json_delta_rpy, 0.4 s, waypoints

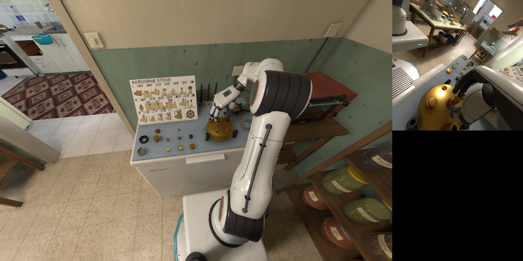R 559 -88 144, 0 0 -100, -18 98 0, 36, tips 22 38 177, 34 95 178, 9 95 178, -14 57 93, -31 55 84. Base. Head -8 50. Camera 18 145 708, 64 -9 -77, -14 -99 0

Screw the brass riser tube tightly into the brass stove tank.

{"arm": {"position": {"x": 0.0, "y": -3.7, "z": -0.4}, "rotation": {"roll": -0.4, "pitch": 0.2, "yaw": -1.3}, "grip": 0.17, "thumb": {"thumb_x": -0.9, "thumb_y": 7.4, "thumb_z": 0.0}, "index": {"index_x": 0.0, "index_y": -6.9, "index_z": 0.0}, "middle": {"middle_x": 0.0, "middle_y": -8.6, "middle_z": 0.1}, "ring": {"ring_x": -0.1, "ring_y": 0.6, "ring_z": -0.5}, "little": {"little_x": 0.9, "little_y": 0.0, "little_z": -0.3}}, "base": {"forward": 0.0, "left": 0.1, "turn_left": 0.0}}
